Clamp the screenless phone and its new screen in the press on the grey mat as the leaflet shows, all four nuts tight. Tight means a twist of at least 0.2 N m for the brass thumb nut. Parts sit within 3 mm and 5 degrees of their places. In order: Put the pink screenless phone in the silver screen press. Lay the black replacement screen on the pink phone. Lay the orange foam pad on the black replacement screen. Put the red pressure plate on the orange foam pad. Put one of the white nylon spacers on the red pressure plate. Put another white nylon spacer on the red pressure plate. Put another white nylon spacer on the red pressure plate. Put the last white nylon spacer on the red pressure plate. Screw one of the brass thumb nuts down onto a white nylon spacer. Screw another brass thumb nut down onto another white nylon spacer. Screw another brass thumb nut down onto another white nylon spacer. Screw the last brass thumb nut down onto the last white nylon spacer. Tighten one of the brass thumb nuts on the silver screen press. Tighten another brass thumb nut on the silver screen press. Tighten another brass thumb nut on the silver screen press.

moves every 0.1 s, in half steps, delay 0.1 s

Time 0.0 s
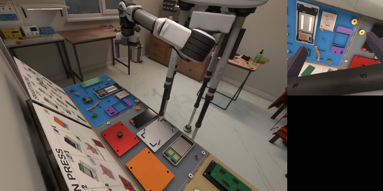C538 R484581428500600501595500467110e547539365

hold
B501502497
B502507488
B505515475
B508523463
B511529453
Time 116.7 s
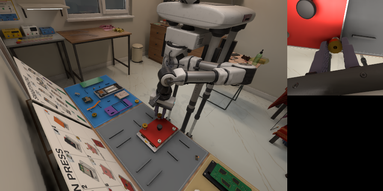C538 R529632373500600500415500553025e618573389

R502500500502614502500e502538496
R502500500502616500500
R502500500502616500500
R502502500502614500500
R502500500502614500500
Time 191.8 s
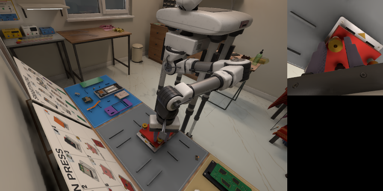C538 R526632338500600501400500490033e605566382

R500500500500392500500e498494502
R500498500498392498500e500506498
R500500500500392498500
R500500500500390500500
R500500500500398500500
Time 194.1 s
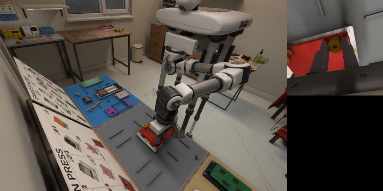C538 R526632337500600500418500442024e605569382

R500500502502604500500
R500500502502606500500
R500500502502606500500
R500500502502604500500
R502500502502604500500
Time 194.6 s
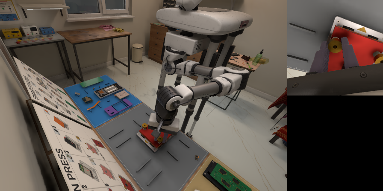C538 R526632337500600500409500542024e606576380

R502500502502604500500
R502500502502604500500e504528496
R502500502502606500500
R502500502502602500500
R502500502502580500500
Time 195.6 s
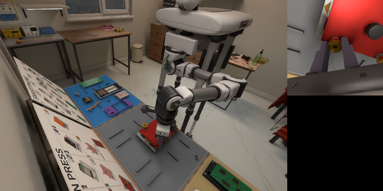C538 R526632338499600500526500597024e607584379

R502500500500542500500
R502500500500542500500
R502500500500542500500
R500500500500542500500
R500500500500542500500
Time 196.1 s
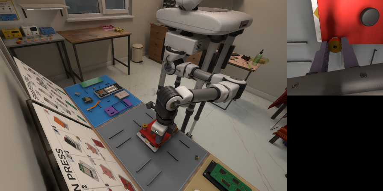C538 R526632338499600500560500580024e606585378

R500500500500544500500
R500500500500544500500
R500500500500542500500
R500500500500542500500
R500500500500542500500
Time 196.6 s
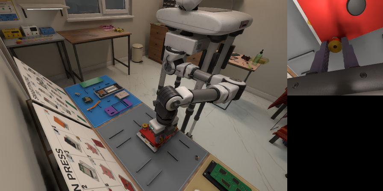C538 R526632338499600500588500548024e606587378

R500500500500532500500
R500500500500522500500
R500500500500500500500
hold
hold
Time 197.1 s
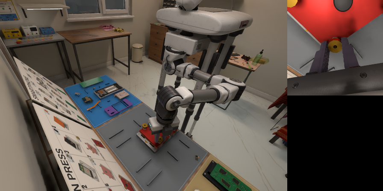C538 R526632338499600500595501531024e606587378

hold
hold
R500500500500508500500
R500500500500516500500
R500500500500516500500
hold
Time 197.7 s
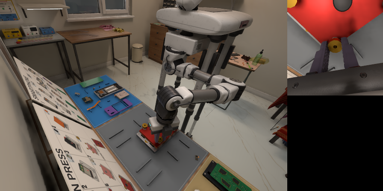C538 R526632338499600500596501527023e606588378

hold
R500500500500502500515
R500500500500502500511
hold
hold
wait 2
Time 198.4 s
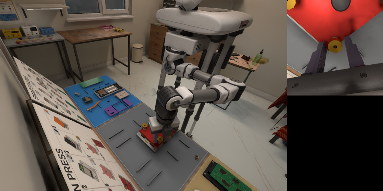C538 R526632338499600500597501525034e606588378

R500496500
R500480504500498500500
R501466506500490498500e499456506
R501470512500460498500e503440512
R502486518500426500500e506452515
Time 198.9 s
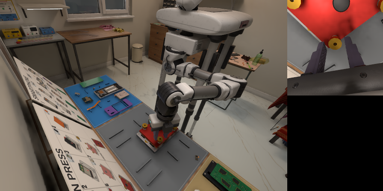C538 R527627338500600500595500531034e606584378

R501498526500406500500
R503500529500398500500
R503500530500396500500
R503500530500396500500
R502500532500396500500e511486513
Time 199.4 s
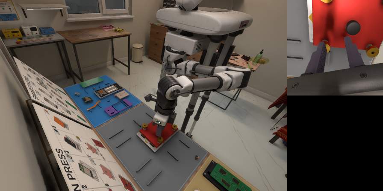C538 R527626346500600500538500593034e609574382

R503500530498396500500e511488513
R503500530500396500500e510478517
R503500530500396500500
R503500530500396500500
R502500532500396500500e508478517
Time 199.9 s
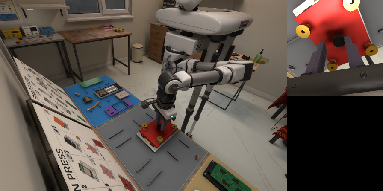C538 R528627354500600500448500585034e611568387

R502500532500396500500e513510508
R503500530500396500500e511508507
R503500530500396500500e509506507
R503498530498396500500e509500509
R501500530500396500500e507494511
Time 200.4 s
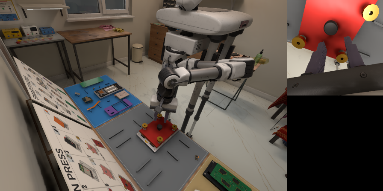C538 R528626363500600500400500498034e614566391

R501502530500396500500e507500507
R502500532500396500500e507494511
R503500530500398500500e509500509
R503502529500404500500e505498509
R501506524500414500500e503488510
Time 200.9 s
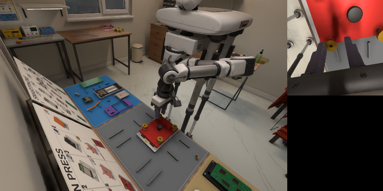C538 R529627371500600500441500420034e616566393

R502520516500446500500
R501532506
R500528500
R500514500502500500465
hold
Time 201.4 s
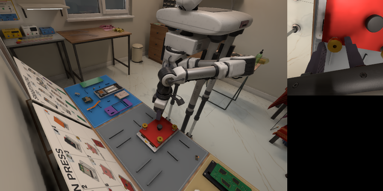C538 R529632373500600500461500408034e617565394

hold
hold
hold
hold
R500500500500542500500
R500500500500584500500
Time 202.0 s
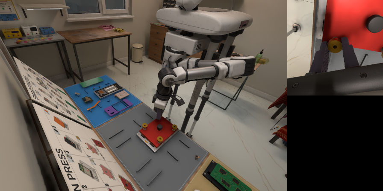C538 R529632373500600501462501408024e617565394

R500500500500604500500
R500500500500604500500
R500500500500604500500
R498500500500604500500e502542486
R498500500500604500500
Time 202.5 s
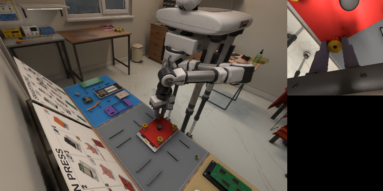C538 R529632373500600500405500468024e618574391

R498500500502604500500
R498500500502604500500
R498500500502604500500
R498500500500604502500
R498500500500604502500
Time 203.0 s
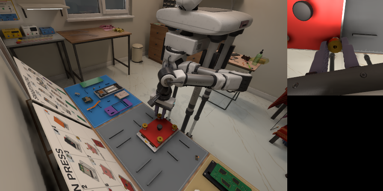C538 R529632373501600500424500565024e617584388

R498500500502606502500e502506500
R498500500502606500500
R498500500502604500500
R500500500502598500500e498504498
R500500500500568502500e501482506
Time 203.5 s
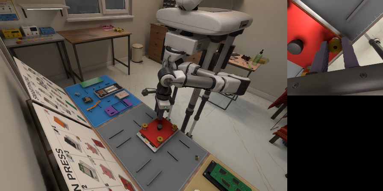C538 R529632373500600500499500600023e617587387

R500500500500536502500e503476508
R500500500500518500500
R500500500500514500500
R500500500500516500500
R500500500500518500500
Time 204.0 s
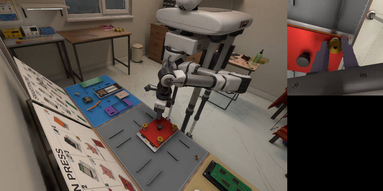C538 R529632373500600500534500594023e617584388

R500500500500526500500
R500500500500536500500
R500500500500542500500
R500500498500542500500
R500500498500534500500
